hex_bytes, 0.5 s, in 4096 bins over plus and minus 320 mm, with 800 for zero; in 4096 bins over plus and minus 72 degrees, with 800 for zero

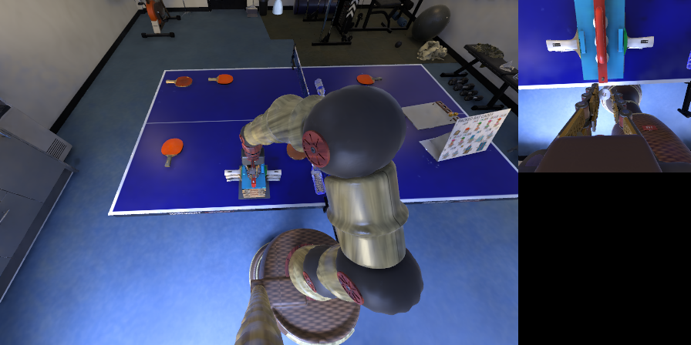R -24 734 409, 0 100 0, 100 0 4, 21. Base. Head -3 60. Camera 1038, 0 87 49, 100 0 0

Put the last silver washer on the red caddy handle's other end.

8387EC97E7FB7E9801DFA800800800800800
